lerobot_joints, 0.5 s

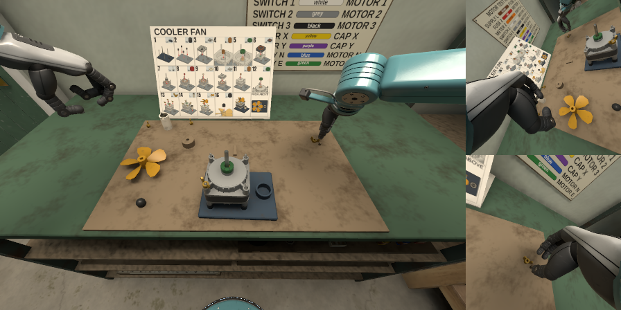R joints 130 43 -123 105 68 -75 100, 598 -275 63, -1 1 -100, 82 -57 -1, 24, tips 15 27 124, 24 66 125, 7 66 125. L joints 81 57 -27 108 91 -98 0, 499 284 202, 0 0 -100, -70 71 0, 13, tips 17 -27 106, 17 -67 107, 6 -43 75. Torso joints 188. Base. Head 0 48. Camera 200 0 398, 67 0 -74, 0 -100 0
{"right_j1.pos": 130.5, "right_j2.pos": 43.1, "right_j3.pos": -122.8, "right_j4.pos": 105.0, "right_j5.pos": 67.8, "right_j6.pos": -74.9, "right_j7.pos": 99.6, "right_grip.pos": 25, "right_thumb_x.pos": 15.1, "right_thumb_y.pos": 27.2, "right_thumb_z.pos": 124.4, "right_index_x.pos": 23.9, "right_index_y.pos": 66.2, "right_index_z.pos": 125.3, "right_middle_x.pos": 6.7, "right_middle_y.pos": 65.9, "right_middle_z.pos": 125.0, "left_j1.pos": 80.8, "left_j2.pos": 57.1, "left_j3.pos": -26.7, "left_j4.pos": 108.5, "left_j5.pos": 91.4, "left_j6.pos": -98.0, "left_j7.pos": -0.2, "left_grip.pos": 13, "left_thumb_x.pos": 17.2, "left_thumb_y.pos": -27.4, "left_thumb_z.pos": 106.0, "left_index_x.pos": 17.3, "left_index_y.pos": -66.8, "left_index_z.pos": 107.5, "left_middle_x.pos": 6.4, "left_middle_y.pos": -43.2, "left_middle_z.pos": 74.7, "t1.pos": 188.0, "forward.pos": 0.0, "left.pos": 0.0, "turn_left.pos": 0.0, "pan.pos": 0.0, "tilt.pos": 48.0}

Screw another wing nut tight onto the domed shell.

{"right_j1.pos": 129.5, "right_j2.pos": 42.7, "right_j3.pos": -122.9, "right_j4.pos": 103.7, "right_j5.pos": 67.4, "right_j6.pos": -74.6, "right_j7.pos": 100.0, "right_grip.pos": 25, "right_thumb_x.pos": 15.3, "right_thumb_y.pos": 27.1, "right_thumb_z.pos": 124.4, "right_index_x.pos": 23.8, "right_index_y.pos": 66.2, "right_index_z.pos": 125.3, "right_middle_x.pos": 6.7, "right_middle_y.pos": 66.0, "right_middle_z.pos": 125.0, "left_j1.pos": 80.8, "left_j2.pos": 57.1, "left_j3.pos": -26.7, "left_j4.pos": 108.5, "left_j5.pos": 91.4, "left_j6.pos": -98.0, "left_j7.pos": -0.3, "left_grip.pos": 13, "left_thumb_x.pos": 17.1, "left_thumb_y.pos": -27.1, "left_thumb_z.pos": 106.1, "left_index_x.pos": 17.1, "left_index_y.pos": -66.9, "left_index_z.pos": 107.5, "left_middle_x.pos": 6.4, "left_middle_y.pos": -43.3, "left_middle_z.pos": 74.8, "t1.pos": 188.1, "forward.pos": 0.0, "left.pos": 0.1, "turn_left.pos": 0.0, "pan.pos": 0.0, "tilt.pos": 48.0}
